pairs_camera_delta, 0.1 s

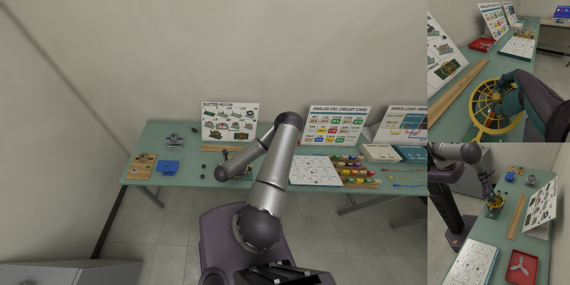R 143 136 885, -4 5 100, 100 -7 4, 30, tips 15 23 124, 25 68 125, 6 68 125, -10 42 57, -22 41 52. Base. Head -10 52. Camera 901, 0 -61 -79

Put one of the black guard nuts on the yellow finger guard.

position x=-7 y=-17 z=-24 rotation rx=-0.1 ry=-0.3 rz=-0.4 grip=+15 thumb thumb_x=+0 thumb_y=-6 thumb_z=+0 index index_x=+0 index_y=+8 index_z=+0 middle middle_x=+0 middle_y=+9 middle_z=+0 ring ring_x=+0 ring_y=-2 ring_z=+7 little little_x=+1 little_y=-2 little_z=+5 | base forward=+0 left=+0 turn_left=+0.0 | head pan=+0.1 tilt=-0.1
